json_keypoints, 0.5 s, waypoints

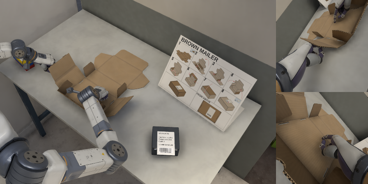R 567 39 6, 1 3 -100, 94 35 2, 0, tips 32 78 94, 29 114 120, 6 40 64, -10 38 59, -22 38 54. L 521 331 63, 1 0 -100, -84 54 -1, 0, tips 32 -78 94, 29 -110 121, 5 -40 64, -10 -38 59, -22 -37 55. Base. Camera -1 -675 1219, 48 38 -79, 63 -78 0
{"right": {"points": [565.3, 35.7, 126.3, 557.4, 36.0, 6.1, 576.1, 43.0, 6.6], "thumb": [32.2, 77.8, 94.2], "index": [29.3, 114.0, 119.8], "middle": [5.7, 40.1, 63.9], "ring": [-9.5, 37.7, 58.6], "little": [-21.9, 37.8, 54.3]}, "left": {"points": [519.8, 330.4, 182.8, 512.3, 336.2, 62.7, 529.2, 325.4, 62.8], "thumb": [32.4, -77.9, 94.2], "index": [29.4, -109.9, 121.4], "middle": [5.2, -40.2, 63.7], "ring": [-10.0, -37.7, 58.9], "little": [-22.1, -37.4, 54.8]}, "base": [0.0, 0.0, 0.000]}

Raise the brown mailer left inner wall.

{"right": {"points": [569.2, 37.2, 99.9, 549.8, 30.0, -18.7, 568.4, 37.1, -20.5], "thumb": [33.1, 77.8, 94.1], "index": [26.5, 78.5, 126.7], "ring": [-9.6, 37.7, 58.5], "little": [-21.5, 37.3, 55.1]}, "left": {"points": [539.6, 268.0, 228.4, 532.7, 276.0, 108.5, 545.4, 260.5, 108.4], "thumb": [32.5, -77.8, 94.1], "index": [29.6, -110.0, 121.1], "middle": [5.2, -39.9, 63.7], "ring": [-10.0, -37.3, 59.3], "little": [-22.0, -37.4, 54.8]}}
